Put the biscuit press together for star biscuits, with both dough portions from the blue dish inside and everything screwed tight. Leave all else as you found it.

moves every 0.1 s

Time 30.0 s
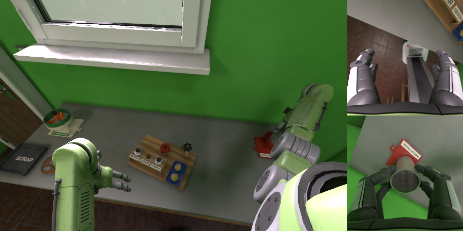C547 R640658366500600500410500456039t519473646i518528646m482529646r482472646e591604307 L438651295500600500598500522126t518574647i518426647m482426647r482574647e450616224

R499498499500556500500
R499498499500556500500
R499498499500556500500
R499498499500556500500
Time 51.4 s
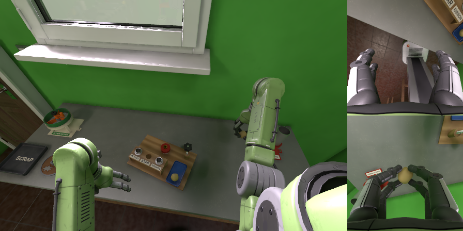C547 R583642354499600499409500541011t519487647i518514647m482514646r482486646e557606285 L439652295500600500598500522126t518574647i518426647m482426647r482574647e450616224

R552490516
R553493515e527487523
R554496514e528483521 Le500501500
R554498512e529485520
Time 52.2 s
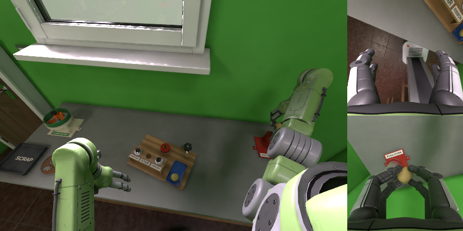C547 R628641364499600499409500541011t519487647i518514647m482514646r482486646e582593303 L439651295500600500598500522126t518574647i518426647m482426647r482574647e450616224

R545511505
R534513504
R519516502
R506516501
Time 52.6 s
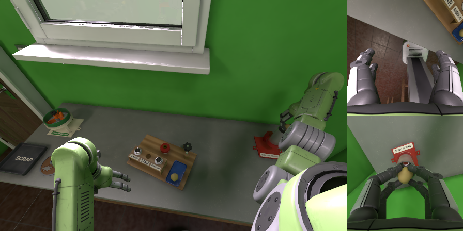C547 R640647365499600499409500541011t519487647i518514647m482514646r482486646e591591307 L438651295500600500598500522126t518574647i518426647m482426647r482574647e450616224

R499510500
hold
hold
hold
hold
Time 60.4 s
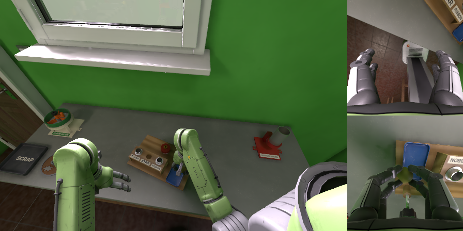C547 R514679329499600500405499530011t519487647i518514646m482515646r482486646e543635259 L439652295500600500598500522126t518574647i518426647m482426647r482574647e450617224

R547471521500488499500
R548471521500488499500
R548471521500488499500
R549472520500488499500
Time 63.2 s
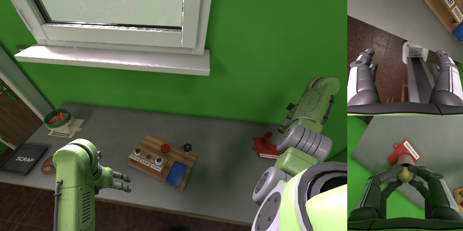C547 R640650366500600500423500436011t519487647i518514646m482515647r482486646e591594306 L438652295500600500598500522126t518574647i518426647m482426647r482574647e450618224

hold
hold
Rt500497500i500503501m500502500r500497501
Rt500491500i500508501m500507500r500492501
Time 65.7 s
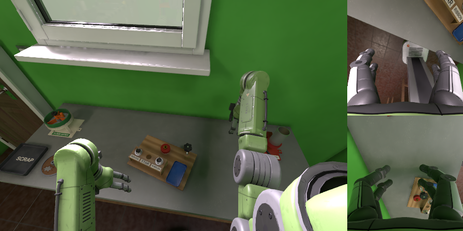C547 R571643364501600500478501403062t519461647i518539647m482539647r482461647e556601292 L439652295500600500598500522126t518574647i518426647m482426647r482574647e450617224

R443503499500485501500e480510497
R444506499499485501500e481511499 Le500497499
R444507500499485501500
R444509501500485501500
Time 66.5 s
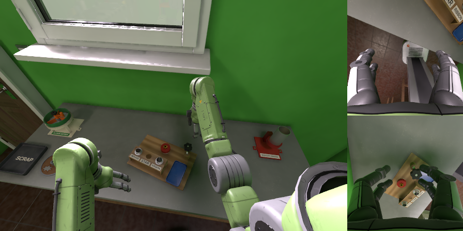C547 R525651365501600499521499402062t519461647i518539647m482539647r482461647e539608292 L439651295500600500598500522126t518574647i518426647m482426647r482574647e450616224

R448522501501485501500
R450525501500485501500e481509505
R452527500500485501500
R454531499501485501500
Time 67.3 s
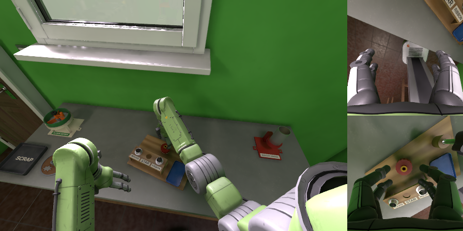C547 R490677364500600499558499418062t519461647i518539647m482539647r482461647e525617295 L439652295500600500598500522126t518574647i518426647m482426647r482574647e451616224

R492524497501493501500
R498513499
hold
R501500499500500500500
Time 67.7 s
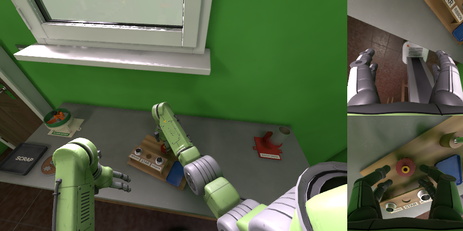C547 R488682364500600500561500421062t519461647i518539647m482539647r482461647e524619295 L439651295500600500598500522126t518574647i518426647m482426647r482574647e451616224

hold
hold
R501511500
R501522500t500503500i500497500m500497500r500503500
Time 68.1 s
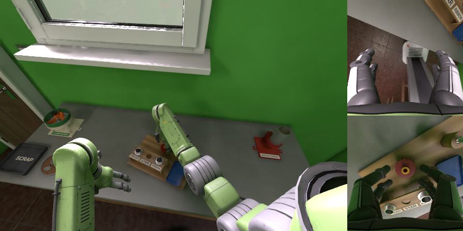C547 R488685364500600500562499421062t519461647i518539647m482539647r482461647e524620296 L439652295500600500598500522126t518574647i518426647m482426647r482574647e451616224

R502527499t500505500i500495500m500495500r500505500
R501522499t500505500
R501514499t500505500i500495500m500495500r500505500
R500506499t500505500i500495500m500495500r500505500
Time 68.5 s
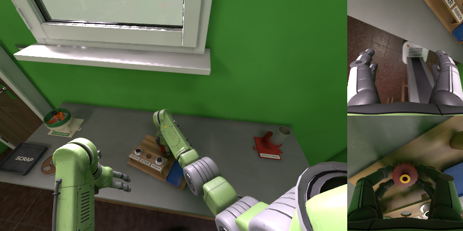C547 R488693364500600499562499421050t519467647i518534647m482534647r482466647e523623296 L439652295500600500598500522126t518574647i518426647m482426647r482574647e451616224

Rt500506500i500495500m500495500r500505500
Rt500506500i500495500m500494500r500505500
Rt500501500i500495500m500494500r500505500
Ri500499500m500499500r500505500
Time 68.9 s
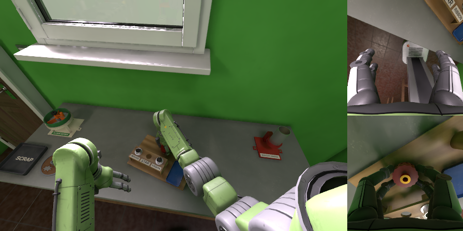C547 R488693364500600500562500421044t519470647i518530647m482530647r482470647e523623296 L439652295500600500598500522126t518574647i518426647m482426647r482574647e451616224

Rt500507498i500492498m500492498r500508498
Rt500517495i500480494m500479494r500520494
R501498499t500525492i500468488m500467488r500531488
R501489499t500525491i500466487m500465486r500532487
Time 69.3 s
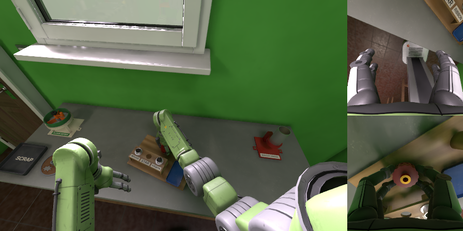C547 R489693364500600500562500421040t519473646i518529646m482529647r482473646e524623295 L439652295500600500598500522126t518574647i518426647m482426647r482574647e451616224

R502477500t499524491
R507464501501498500500
R514456502500496500500
R526454504500495500500
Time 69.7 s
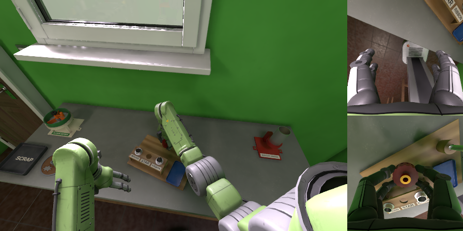C547 R492678365500600501564501423039t519473646i518528646m482529647r482473646e525620295 L439652295500600500598500522126t518574647i518426647m482426647r482574647e451616224

R537457506499495500500
R545461506499494500500
R548464506500494500500
R551467504500495499500
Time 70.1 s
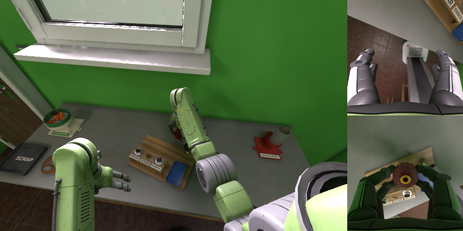C547 R510662367499600501570501429039t519473646i518528646m482529647r482473646e532613294 L439652295500600500598500522126t518574647i518426647m482426647r482574647e451616224

R551469502499495499500
R552469500499494499500
R553470498499494499500
R554472495500494499500
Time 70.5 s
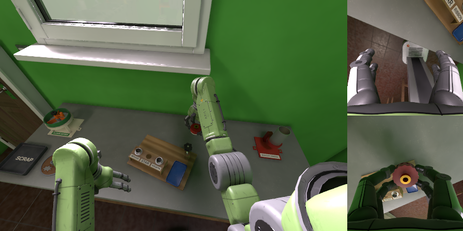C547 R531650368500600500575500434039t519473646i518528646m482529647r482473646e540606293 L439652295500600500598500522126t518574647i518426647m482426647r482574647e450616224

R555474494500494500500
R555477493499494500500e519488498
R557480494499495499500e519492501
R557484495500495499500e520495503
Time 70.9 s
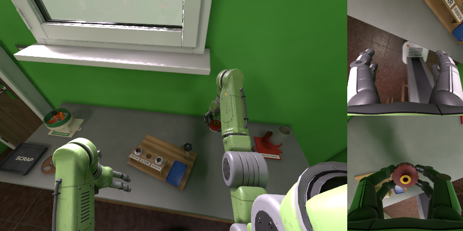C547 R554642366499600500580501440039t519473646i518528646m482529647r482473646e548602292 L439651295500600500598500522126t518574647i518426647m482426647r482574647e450616224

R557487495500495499500e520494503
R558490495500494499500e521493504
R559493496499494499500
R559495497500494499500
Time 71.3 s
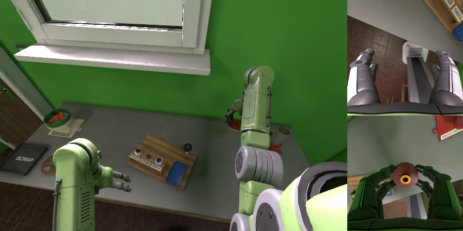C547 R578639364500600500585500447039t519473646i518528646m482529647r482473646e557599293 L439652295500600500598500522126t518574647i518426647m482426647r482574647e450616224

R559497498500495499500
R558499499500495500500
R558501499500495500500
R558502499501494499500
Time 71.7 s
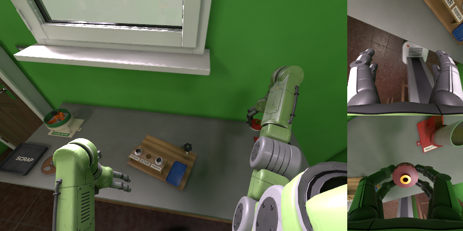C547 R602639364499600499589501454039t519473646i518528646m482529647r482473646e568595297 L439652295500600500598500522126t518574647i518426647m482426647r482574647e450616224

R558503500501494499500
R557505501501495499500
R557506501501495499500
R554508501501495499500
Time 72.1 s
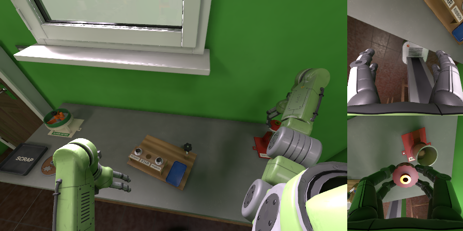C547 R626642365499600500592501461039t519473646i518528646m482529647r482473646e581592302 L439652295500600500598500522126t518574647i518426647m482426647r482574647e450616224

R548508501501495499500
R536509501501496499500e522499509
R523508501e515505506
R510505500501499499500e507506503
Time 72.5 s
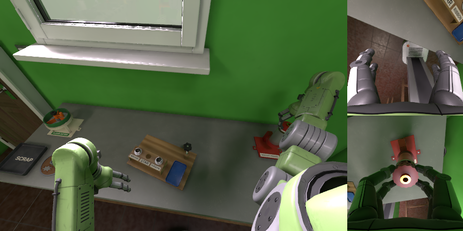C547 R640645365499600500594501465039t519473646i518528646m482529647r482473646e591589306 L438651295500600500598500522126t518574647i518426647m482426647r482574647e450616224

hold
hold
hold
R499499499500500499500
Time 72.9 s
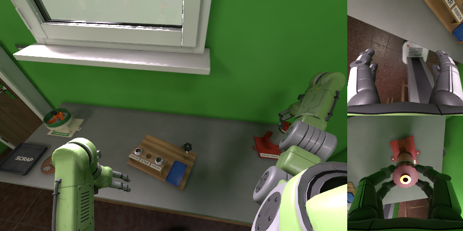C547 R640645366500600500594500466039t519473646i518528646m482529647r482473646e591590306 L438651295500600500598500522126t518574647i518426647m482426647r482574647e450616224

hold
R499500499
R498502499
R498503499
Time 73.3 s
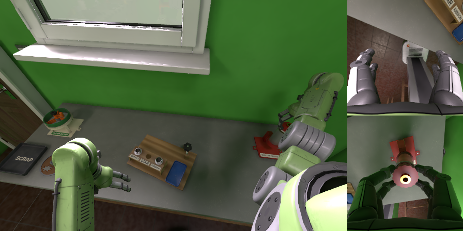C547 R640646366500600500594500466039t519473646i518528646m482529647r482473646e591591306 L438651295500600500598500522126t518574647i518426647m482426647r482574647e450616224

R498504499
R499504499
R499504498
R499504498
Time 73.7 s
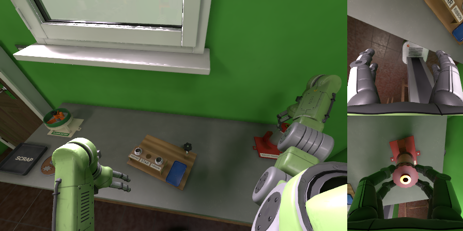C547 R640648366500600500594500466039t519473646i518528646m482529647r482473646e591592306 L438651295500600500598500522126t518574647i518426647m482426647r482574647e450616224

R499504499
R499499499
hold
R500499499
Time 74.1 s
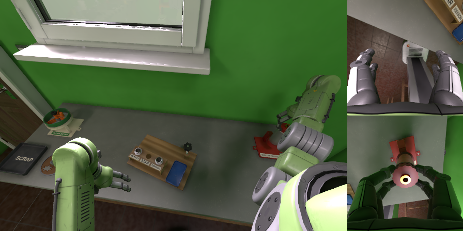C547 R640648366500600500594500466038t519473646i518528646m482529647r482473646e591592306 L439651295500600500598500522126t518574647i518426647m482426647r482574647e450616224

hold
Ri501468487m501466486r501531487
Ri501468487m501466486r501531487
Rt499523492i501468488m501466487r501531488
R500499499500516500500i501468488m501466487r501531488
R500499499500538500500i501468488m501466487r501531488
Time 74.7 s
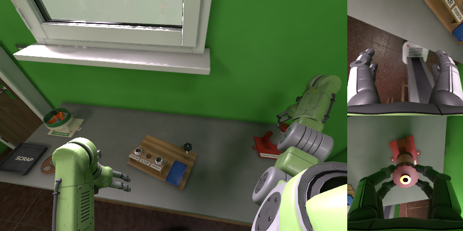C547 R640648366500600500591500459038t519473646i518528646m482529647r482473646e591593307 L439651295500600500598500522126t518574647i518426647m482426647r482574647e450616224

R500499499500552500500i501468487m501466486r501531487
R500499499501556500500i501468487m501466486r501531487
R500499499501556500500i501468487m501466486r501531487
R500499499500557500500i501468488m501466487r501531488
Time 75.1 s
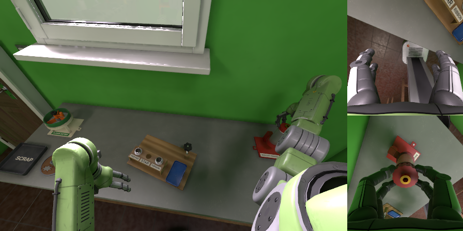C547 R640648366500600500537500407038t519473646i518528646m482529646r482473646e592596307 L439651295500600500598500522126t518574647i518426647m482426647r482574647e450616224

R500499499500557500500i501468488m501466487r501531488
R500499499500556500500i501468488m501466487r501531488
R500499499500556500500i501468488m501466486r501531488
R500499499500557500500i501468488m501466486r501531488
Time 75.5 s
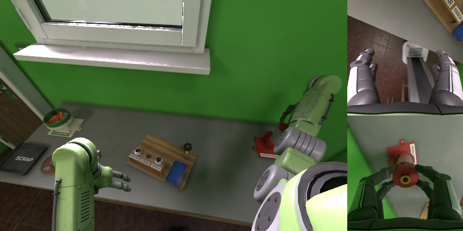C547 R640649366500600500459500409038t519473646i518528646m482529646r482473646e592599307 L439651295500600500598500522126t518574647i518426647m482426647r482574647e450616224

R500499499501557500500i501468488m501466486r501531488
R500499499501556500500i502468488m501466487r502531488
R500499499500556500500i502468487m502466486r502531487
R500499499500557500500i502468488m502466486r502531488
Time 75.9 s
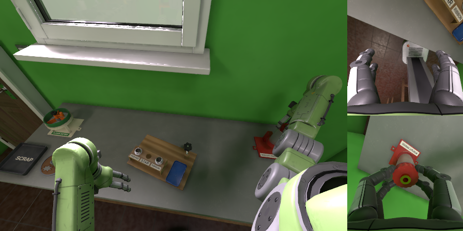C547 R641649366500600500406500467039t519473646i518528646m482529646r482473646e593602308 L439651295500600500598500522126t518574647i518426647m482426647r482574647e450616224

R500499499500556500500i502468488m502466486r502531488
R500499499500556500500i502468488m502466486r502531488
R500499499500557499500i502468488m502466486r502531488
R500499499500557499500i502468488m502466486r502531488
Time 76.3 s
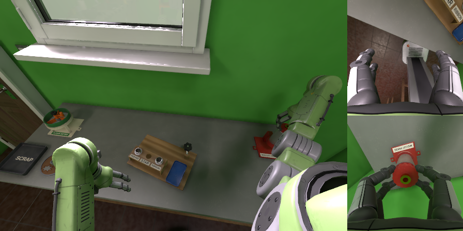C547 R641649366500600500411500545039t519473646i518528646m482529646r482473646e593604308 L439651295500600500598500522126t518574647i518426647m482426647r482574647e450616224

R500499499500556500500i502468488m502466486r502531488
R500499499501556500500i502468488m502466486r502531488
R500499499501556499500i502468488m502466487r502531488
R499499499500556500500i502468488m502466487r502531488
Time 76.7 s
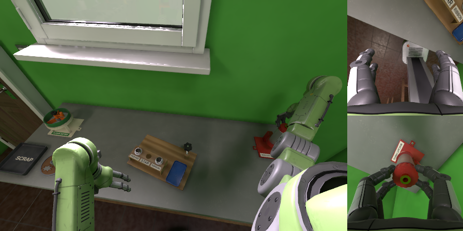C547 R640649366500600500470500596039t519473646i518528646m482529646r482473646e593606308 L439651295500600500598500522126t518574647i518426647m482426647r482574647e450616224

R499499499500557500500i502468488m502466486r502531488
R500499499500557500500i502469488m502466486r502531488
R500499499500557500500i502469487m502466486r502531487
R500499499500556500500t499521492i502471489m502469488r502528489
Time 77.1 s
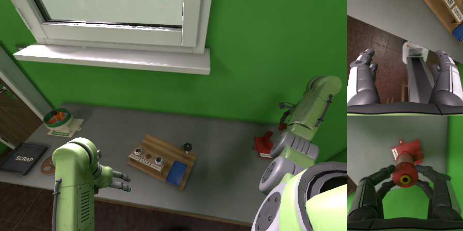C547 R640649366500600500548500587039t519473646i518528646m482528646r482473646e593606308 L439651295500600500598500522126t518574647i518426647m482426647r482574647e450616224

R499499499500557499500t499510497i501487496m501485496r501513496
R499499499500556499500t500499500i500500501m500500501r500500501
R499499499500540500500i500501500m500501500r500499500
Rt500499500i500502500m500502500r500499500
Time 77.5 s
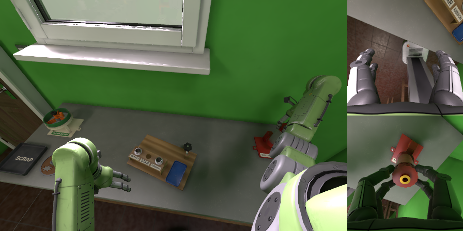C547 R640649366500600500594500533042t519470647i518529647m482530647r482471647e593607309 L439651295500600500598500522126t518574647i518426647m482426647r482574647e450616224

R499500499500489500500t500499500i500502500m500502500r500499500
R500499499501465500500t500497500i500504500m500503500r500497500
R500499498500451500500t500493500i500506500m500506500r500494500
R499499498500447500500t499494500m500504500r500494500
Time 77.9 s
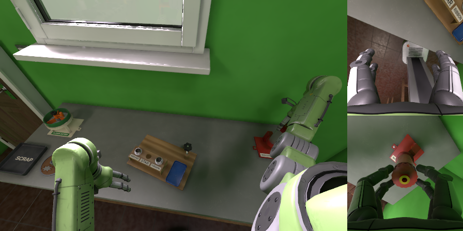C547 R640649366500600500576500566049t519467647i518533646m482533647r482467647e593607308 L438651295500600500598500522126t518574647i518426647m482426647r482574647e450616224

R499499499500447500500t499497500
R499499499500446500500r500499500
R498499498500446500500
R499498498500447500500
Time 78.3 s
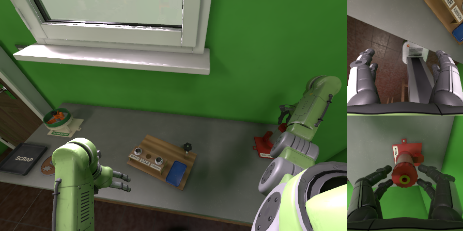C547 R640649366500600500509500600056t518464647i518536646m482535647r482463647e593606308 L438651295500600500598500522126t518574647i518426647m482426647r482574647e450616224

R499498498500447500500
R499499498500447500500
R499499499500447500500
R499498499500447500500
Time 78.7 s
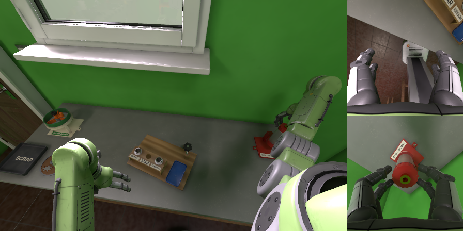C547 R640649366500600500438500579056t518464647i518536646m482535647r482464647e592605308 L438651295500600500598500522126t518574647i518426647m482426647r482574647e450616224

R499499499500447500500
R499499498500447500500
R499498499500446500500
R499498498500447500500
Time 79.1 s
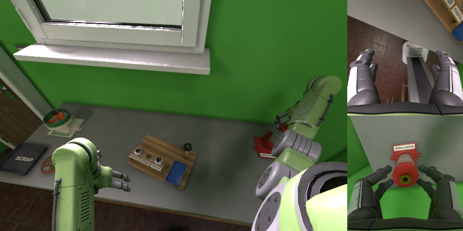C547 R640649366500600500401500514056t518464647i518536646m482535647r482464647e592603308 L438651295500600500598500522126t518574647i518426647m482426647r482574647e450616224

R499499498500447500500
R500499498500447500500t500501500i500499500m500499500r500501500
R499499499501447500500t500505500i500495500m500495500r500505500
R499499499501448500500
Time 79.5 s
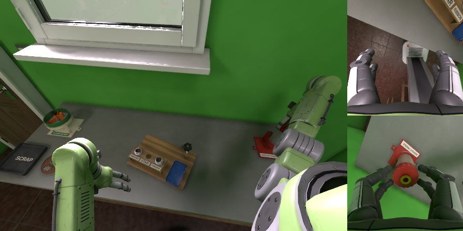C547 R640649366500600500418500442053t518466647i518535646m482534647r482465647e592601307 L438651295500600500598500522126t518574647i518426647m482426647r482574647e450616224

R499499499500462500500t500505500i500495500m500495500r500505500
R499498499500482499500t500505500i500495500m500494500r500505500
Rt500505500i500495500m500499500r500506500
Rt500505500i500501500r500506500
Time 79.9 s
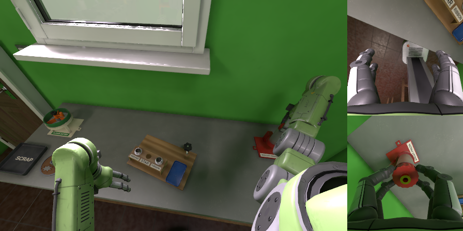C547 R640649366500600500443500418043t518471647i518531647m482530647r482471647e592600307 L438651295500600500598500522126t518574647i518426647m482426647r482574647e450616224

Rt500500499i500501500r500502500
Rt500507498i500489498m500487497r500510497
R499499498500507500500t500516495i500475493m500474492r500522493
R499498498500526500500t500524491i500464486m500464485r500532486
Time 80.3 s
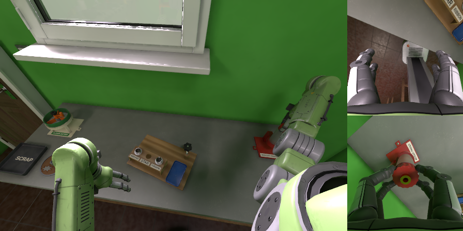C547 R640649366500600500437500423040t518473646i518529646m482528647r482473646e592600307 L438651295500600500598500522126t518574647i518426647m482426647r482574647e450616224

R499498498500544500500i500466487m500465486r500532487
R500498498501553500500t500520493i500471490m500470489r500529489
R499498498501555500500t500522492i500468488m500467487r500531487
R499498498500555500500i500468487r500532487
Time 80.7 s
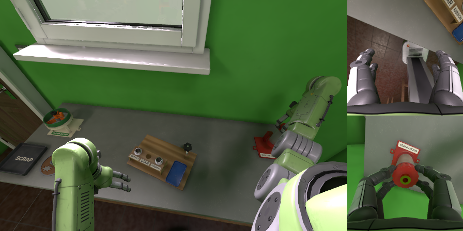C547 R640649366500600500401500486039t519473646i518528646m482528646r482474646e592603307 L438651295500600500598500522126t518574647i518426647m482426647r482574647e450616224

R499498498500555500500
R499498498500555500500
R499498498500555500500
R499498499501555500500
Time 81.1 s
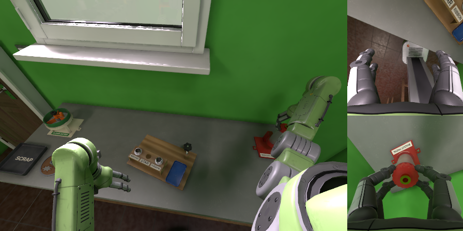C547 R640650365500600500420500560039t519473646i518528646m482528646r482474646e592604308 L438651295500600500598500522126t518574647i518426647m482426647r482574647e450616224

R499498499501555500500
R499498499500555500500
R499498499500555500500
R499498499500555500500
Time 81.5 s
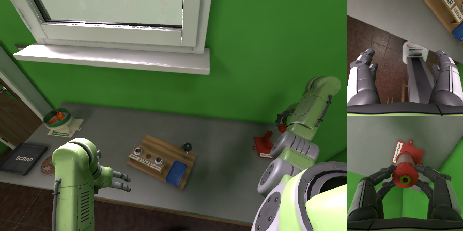C547 R640650366500600500486500599039t519473646i518528646m482527646r482473646e592606308 L438651295500600500598500522126t518574647i518426647m482426647r482574647e450616224

R499498499501555500500
R499498499501555500500
R499498499500555500500
R500498499500555500500
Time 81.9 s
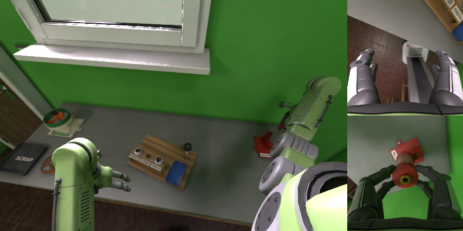C547 R640650366499600500560501580038t519473646i518528646m482527646r482473646e593607308 L438651295500600500598500522126t518574647i518426647m482426647r482574647e450616224

R500498499500555499500t499515495i500478493m500478493r500522493
R499498499500555499500t500504499i500495499m500495499r500506499
R500498499500548500500t500499500i500501500m500501500r500499500
R500498499501529500500t500499500i500501500m500501500r500499500
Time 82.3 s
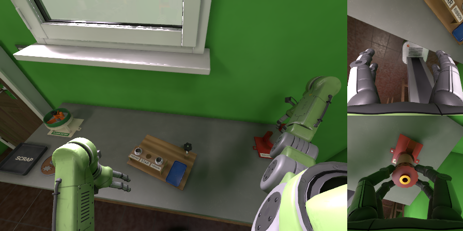C547 R640650366499600500597501522042t519471646i518529646m482529647r482471647e593607308 L439651295500600500598500522126t518574647i518426647m482426647r482574647e450616224

R499498499501504500500t500499500i500502500m500502500r500499500
R499498499500476499500t500499500i500503500m500502500r500499500
R499499499500456500500t500494500i500507500m500507500r500494500
R499499498500448500500t499493500i500505500r500494499
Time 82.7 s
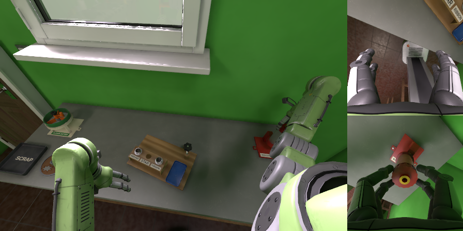C547 R640650366500600500582500557051t519467646i518534646m482533647r482466647e593607308 L438651295500600500598500522126t518574647i518426647m482426647r482574647e450616224

R499499498500446500500r500494499
R499499498500446500500t499498500m500502500r500498500
R499499498500446500500
R499499498500447500500t500501500r500501500
